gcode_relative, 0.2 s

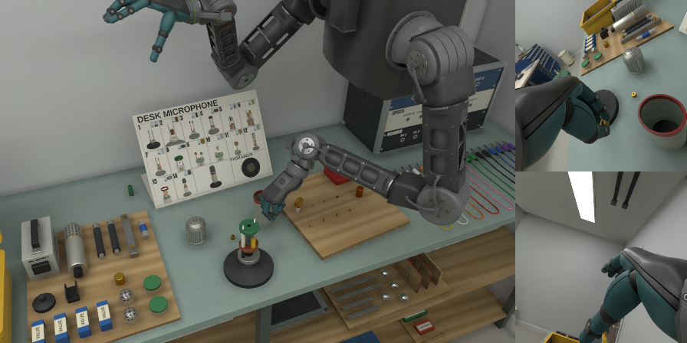R 583 -62 629, 76 30 -57, 61 -7 79, 96, tips 15 -12 123, 21 106 124, 4 106 125, -13 107 122. L 289 49 113, 0 0 -100, -97 -23 0, 3, tips 15 -37 124, 24 -56 125, 6 -54 125, -10 -43 56. Base. Camera 734 885 1009, -33 -71 -62, -91 41 2

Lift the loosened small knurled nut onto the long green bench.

T2 G91 G1 X-2.9 Y-3.3 Z-26.2 A0.1 B-0.2 C-8.1 S0.0
T2 M100 (thumb) 0.8 -2.1 0.0
